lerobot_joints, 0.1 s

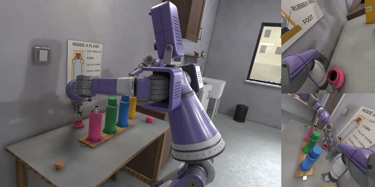R joints 94 73 -50 114 103 -74 -18, 446 -240 297, 0 0 -100, 54 84 0, 47, tips 15 16 124, 24 78 125, 6 78 125, -10 41 66. L joints 109 26 -109 64 103 -31 -13, 644 78 71, -1 0 -100, -70 71 0, 85, tips 15 3 124, 24 -97 126, 6 -96 125, -10 -40 66. Torso joints 434. Base. Camera -244 869 571, 47 -85 -24, -85 -51 13
{"right_j1.pos": 93.7, "right_j2.pos": 73.2, "right_j3.pos": -50.0, "right_j4.pos": 114.3, "right_j5.pos": 103.4, "right_j6.pos": -74.4, "right_j7.pos": -17.9, "right_grip.pos": 49, "right_thumb_x.pos": 15.5, "right_thumb_y.pos": 15.6, "right_thumb_z.pos": 124.1, "right_index_x.pos": 24.0, "right_index_y.pos": 77.5, "right_index_z.pos": 124.8, "right_middle_x.pos": 6.3, "right_middle_y.pos": 77.6, "right_middle_z.pos": 124.9, "right_ring_x.pos": -9.8, "right_ring_y.pos": 40.6, "right_ring_z.pos": 66.1, "left_j1.pos": 108.9, "left_j2.pos": 26.0, "left_j3.pos": -109.0, "left_j4.pos": 63.7, "left_j5.pos": 103.3, "left_j6.pos": -31.3, "left_j7.pos": -13.3, "left_grip.pos": 88, "left_thumb_x.pos": 15.0, "left_thumb_y.pos": 3.1, "left_thumb_z.pos": 124.2, "left_index_x.pos": 24.2, "left_index_y.pos": -96.9, "left_index_z.pos": 125.8, "left_middle_x.pos": 6.0, "left_middle_y.pos": -96.5, "left_middle_z.pos": 125.1, "left_ring_x.pos": -9.8, "left_ring_y.pos": -40.0, "left_ring_z.pos": 65.6, "t1.pos": 433.7, "forward.pos": 0.0, "left.pos": 0.0, "turn_left.pos": 0.0}

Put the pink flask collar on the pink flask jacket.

{"right_j1.pos": 93.6, "right_j2.pos": 73.3, "right_j3.pos": -50.0, "right_j4.pos": 114.3, "right_j5.pos": 103.4, "right_j6.pos": -74.4, "right_j7.pos": -17.9, "right_grip.pos": 49, "right_thumb_x.pos": 15.5, "right_thumb_y.pos": 15.4, "right_thumb_z.pos": 124.1, "right_index_x.pos": 24.0, "right_index_y.pos": 77.7, "right_index_z.pos": 124.8, "right_middle_x.pos": 6.6, "right_middle_y.pos": 77.0, "right_middle_z.pos": 124.9, "right_ring_x.pos": -9.8, "right_ring_y.pos": 40.7, "right_ring_z.pos": 65.6, "left_j1.pos": 109.1, "left_j2.pos": 26.1, "left_j3.pos": -109.3, "left_j4.pos": 64.1, "left_j5.pos": 103.0, "left_j6.pos": -31.0, "left_j7.pos": -12.8, "left_grip.pos": 88, "left_thumb_x.pos": 15.0, "left_thumb_y.pos": 3.0, "left_thumb_z.pos": 124.2, "left_index_x.pos": 24.1, "left_index_y.pos": -97.0, "left_index_z.pos": 125.8, "left_middle_x.pos": 6.0, "left_middle_y.pos": -96.6, "left_middle_z.pos": 125.1, "left_ring_x.pos": -9.8, "left_ring_y.pos": -39.9, "left_ring_z.pos": 65.6, "t1.pos": 433.6, "forward.pos": 0.0, "left.pos": 0.0, "turn_left.pos": 0.0}
